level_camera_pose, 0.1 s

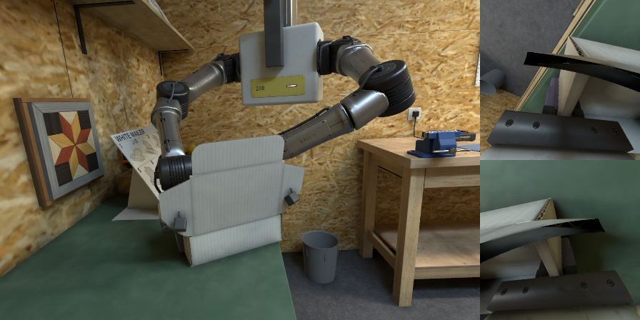R -150 322 560, 0 100 0, -92 0 -39, 10. L 52 322 648, 0 100 0, -92 0 -39, 9. Base. Camera 343, -1 22 97, 100 6 0
R462581390500600500408500461010 L513581412500600500408500461009 B500500500

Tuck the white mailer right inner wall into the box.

R460581394500600500404500473000 L513581409500600500404501473000
